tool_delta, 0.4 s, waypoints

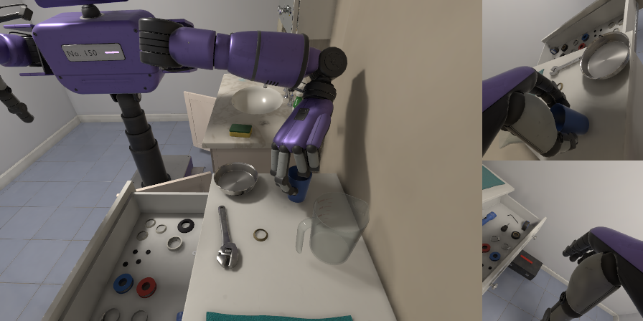R -631 295 530, 0 100 0, -5 0 -100, 168, tips 26 -19 216, 37 182 218, 7 183 219, -22 184 213, -49 181 180. L 157 506 561, 17 97 -19, 73 0 69, 61, tips 26 -38 217, 41 -124 219, 11 -125 219, -17 -71 102, -38 -71 93. Camera 1428, -2 60 80, 100 4 0

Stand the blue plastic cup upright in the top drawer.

R500500500500500500500 L499491479500500500485t500496500i500502499m500502499r499498499l500499499
